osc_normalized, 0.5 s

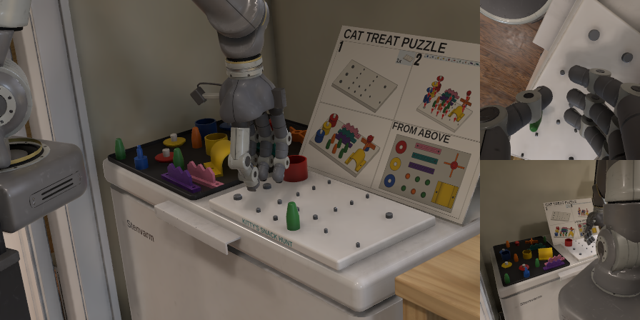R 306 -333 97, 4 -1 -100, 99 11 3, 17, tips 0 -21 175, 30 18 178, 0 19 178, -30 17 178. Base. Camera -756 -1031 591, 77 53 -35, 54 -84 -9

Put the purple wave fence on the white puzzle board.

[0.276, 0.711, 0.001, 0.003, -0.079, -0.370, 0.88, 0.000, 0.012, -0.004, 0.000, -0.005, 0.001, 0.000, -0.007, -0.005, 0.000, -0.010, -0.005, 0.000, 0.000, 0.000]
